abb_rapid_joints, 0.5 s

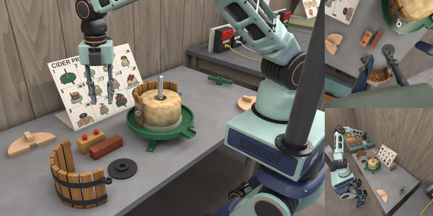R joints -69 43 -50 85 34 68 55, 467 338 250, 0 0 -100, -66 -76 0, 40. Torso joints 355. Base. Camera -253 772 671, 62 -61 -49, -70 -71 1
MoveAbsJ [-69.4,43.4,-49.8,84.9,34.3,67.8,55.3], vmax, fine, tool0;
g_MoveTo 39.6;
Set_torso [355.2];
Set_base [0.0,0.0,0.0];

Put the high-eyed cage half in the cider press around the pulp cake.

MoveAbsJ [-72.3,51.3,-41.0,69.3,32.9,70.4,47.4], vmax, fine, tool0;
Set_base [-0.2,-0.2,0.0];
